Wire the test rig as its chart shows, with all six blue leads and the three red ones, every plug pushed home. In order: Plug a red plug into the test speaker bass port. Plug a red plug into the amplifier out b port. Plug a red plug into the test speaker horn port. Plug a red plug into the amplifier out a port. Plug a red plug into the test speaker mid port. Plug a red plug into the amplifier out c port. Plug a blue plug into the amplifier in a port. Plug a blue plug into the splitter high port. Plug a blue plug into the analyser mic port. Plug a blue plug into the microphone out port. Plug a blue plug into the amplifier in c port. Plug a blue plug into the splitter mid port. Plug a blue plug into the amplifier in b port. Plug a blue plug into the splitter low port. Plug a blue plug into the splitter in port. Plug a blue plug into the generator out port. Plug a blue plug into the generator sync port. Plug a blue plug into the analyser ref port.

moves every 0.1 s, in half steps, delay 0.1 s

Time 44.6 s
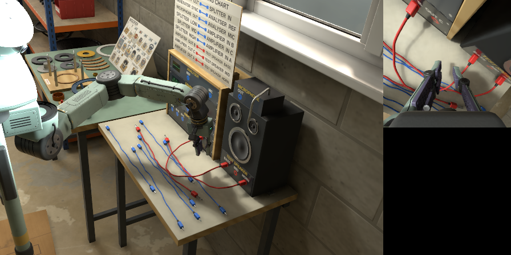C532 R525714558518597515592489463024e435665586

R439518569502462508500e450494522
R437520570502460506500e448500523
R438522567500460506500e450502521
R439522569500460506500
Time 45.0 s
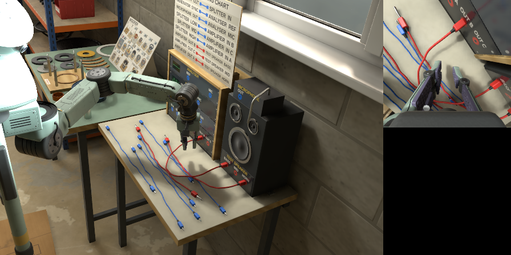C532 R512717572509598520599493490024e424665592

R441522569500462506500
R444522566500464506500
R449520560500466506500e463504510
R457516552502470506500e467498507
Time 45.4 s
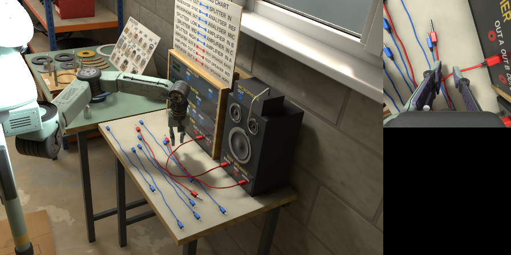C532 R500722586499598520598497517024e414667595

R467510538501478504500
R478508525499486502500
R489504513501492502500
hold
